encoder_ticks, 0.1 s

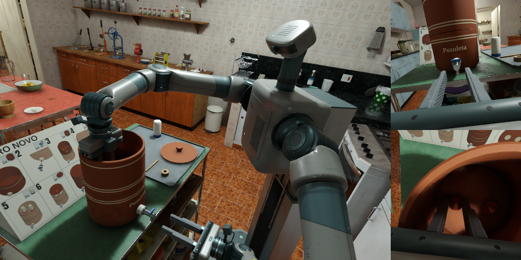R joints 97 0 -96 68 -81 87 -80, 656 97 1035, 0 0 -100, -53 -85 0, 32. L joints 28 64 -97 129 -85 -56 119, 437 185 901, 85 -52 1, -52 -85 0, 44. Torso joints 745. Base. Camera 473 695 1543, -15 -87 -46, -99 12 10
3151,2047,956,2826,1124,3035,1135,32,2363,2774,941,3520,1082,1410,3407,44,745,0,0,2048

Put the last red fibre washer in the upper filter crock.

3149,2051,955,2834,1120,3028,1139,44,2363,2774,941,3520,1082,1410,3407,44,745,0,0,2048
